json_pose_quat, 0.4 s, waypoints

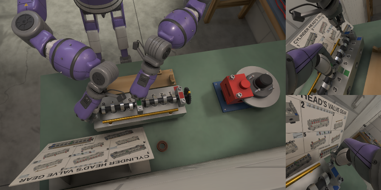R 629 -83 157, 1 -1 -100, 51 -86 1, 0, tips 29 65 110, 17 50 123, 6 45 62, -11 43 56. L 570 103 158, 0 0 -100, -78 63 0, 0, tips 16 -37 123, 16 -58 125, 7 -45 63, -10 -43 56. Base. Camera 843 51 868, -35 9 -93, 19 98 3
{"right": {"position": [0.629, -0.083, 0.157], "rotation": [0.005, 0.964, 0.264, 0.002], "gripper": 0.000, "thumb": [0.029, 0.065, 0.110], "index": [0.017, 0.050, 0.123], "middle": [0.006, 0.045, 0.062], "ring": [-0.011, 0.043, 0.056]}, "left": {"position": [0.570, 0.103, 0.158], "rotation": [0.002, -0.430, 0.903, 0.001], "gripper": 0.000, "thumb": [0.016, -0.037, 0.123], "index": [0.016, -0.058, 0.125], "middle": [0.007, -0.045, 0.063], "ring": [-0.010, -0.043, 0.056]}, "base": [0.000, 0.000, 0.000]}

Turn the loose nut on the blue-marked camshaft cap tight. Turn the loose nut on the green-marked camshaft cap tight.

{"right": {"position": [0.627, -0.083, 0.158], "thumb": [0.021, 0.070, 0.108], "index": [0.024, 0.018, 0.098]}, "left": {"position": [0.568, 0.104, 0.159], "rotation": [0.002, -0.430, 0.903, 0.000], "thumb": [0.022, -0.075, 0.101], "index": [0.025, -0.016, 0.098], "middle": [0.006, -0.044, 0.063], "ring": [-0.010, -0.043, 0.055]}}
